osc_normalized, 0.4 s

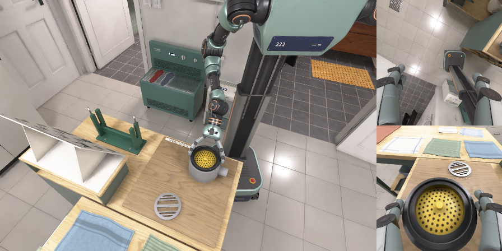R 352 -334 126, 73 -25 -63, -27 -96 6, 126, tips 0 -79 143, 12 75 146, -12 78 144. L 314 327 536, 0 0 -100, 0 -100 0, 126, tips 0 75 145, 12 -74 147, -12 -74 147. Camera 845 -447 915, -65 3 -76, 2 100 2

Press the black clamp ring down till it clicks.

[0.001, -0.010, 0.034, 0.004, 0.032, 0.014, -1.00, 0.000, 0.000, 0.000, 0.000, 0.006, 0.001, 0.000, -0.010, 0.002, 0.000, 0.000, 0.000, 0.000, 0.000, 0.000, -1.00, 0.000, 0.000, 0.000, 0.000, 0.000, 0.000, 0.000, 0.000, 0.000]
